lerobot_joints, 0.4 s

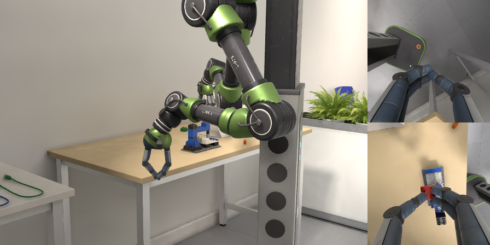R joints 66 16 102 22 -85 148, 326 -678 957, -1 0 -100, -87 49 1, 8, tips 0 -12 144, 12 14 146, -12 13 146. L joints -27 -43 140 -30 -70 -129, 253 191 882, 0 0 -100, 94 35 0, 0, tips 0 6 144, 12 -3 146, -12 -3 146. Torso joints 661. Base. Camera -267 1553 1310, 30 -94 -17, -95 -30 0
{"right_j1.pos": 66.1, "right_j2.pos": 16.1, "right_j3.pos": 102.0, "right_j4.pos": 22.3, "right_j5.pos": -84.8, "right_j6.pos": 147.6, "right_grip.pos": 7, "right_thumb_x.pos": 0.0, "right_thumb_y.pos": -12.4, "right_thumb_z.pos": 144.3, "right_index_x.pos": 11.5, "right_index_y.pos": 13.5, "right_index_z.pos": 145.8, "right_middle_x.pos": -11.5, "right_middle_y.pos": 12.9, "right_middle_z.pos": 145.9, "left_j1.pos": -27.1, "left_j2.pos": -42.5, "left_j3.pos": 139.5, "left_j4.pos": -30.4, "left_j5.pos": -70.2, "left_j6.pos": -129.0, "left_grip.pos": 0, "left_thumb_x.pos": 0.0, "left_thumb_y.pos": 6.3, "left_thumb_z.pos": 144.1, "left_index_x.pos": 11.5, "left_index_y.pos": -2.6, "left_index_z.pos": 146.0, "left_middle_x.pos": -11.5, "left_middle_y.pos": -2.6, "left_middle_z.pos": 146.1, "t1.pos": 661.1, "forward.pos": 0.0, "left.pos": 0.0, "turn_left.pos": 0.0}

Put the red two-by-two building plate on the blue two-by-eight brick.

{"right_j1.pos": 60.8, "right_j2.pos": 6.4, "right_j3.pos": 109.3, "right_j4.pos": 21.0, "right_j5.pos": -83.1, "right_j6.pos": 148.5, "right_grip.pos": 0, "right_thumb_x.pos": 0.0, "right_thumb_y.pos": 0.1, "right_thumb_z.pos": 138.6, "right_index_x.pos": 11.5, "right_index_y.pos": 5.0, "right_index_z.pos": 142.4, "right_middle_x.pos": -11.5, "right_middle_y.pos": 2.7, "right_middle_z.pos": 141.6, "left_j1.pos": -27.2, "left_j2.pos": -42.5, "left_j3.pos": 139.5, "left_j4.pos": -30.3, "left_j5.pos": -70.2, "left_j6.pos": -129.0, "left_grip.pos": 0, "left_thumb_x.pos": 0.0, "left_thumb_y.pos": 5.9, "left_thumb_z.pos": 143.7, "left_index_x.pos": 11.5, "left_index_y.pos": -1.0, "left_index_z.pos": 145.2, "left_middle_x.pos": -11.5, "left_middle_y.pos": -1.0, "left_middle_z.pos": 145.3, "t1.pos": 661.1, "forward.pos": 0.1, "left.pos": -0.2, "turn_left.pos": 0.0}
